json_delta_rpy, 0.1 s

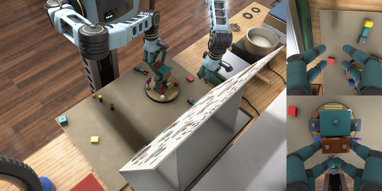R 352 28 1013, 26 -2 -96, 3 -100 3, 43, tips 19 -27 130, 19 32 131, -19 6 125, -19 -6 125. L 553 171 986, 0 0 -100, 3 -100 0, 31, tips 19 24 131, 19 -24 131, -19 -23 131, -19 23 131. Base. Camera 853 -526 1796, -42 40 -81, 67 74 2

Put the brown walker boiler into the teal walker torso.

{"right": {"grip": 0.44, "thumb": {"thumb_x": 0.0, "thumb_y": -2.7, "thumb_z": 0.2}, "index": {"index_x": 0.0, "index_y": 2.7, "index_z": 0.1}, "middle": {"middle_x": 0.0, "middle_y": 2.4, "middle_z": 0.4}, "ring": {"ring_x": 0.0, "ring_y": -2.8, "ring_z": 0.4}}}
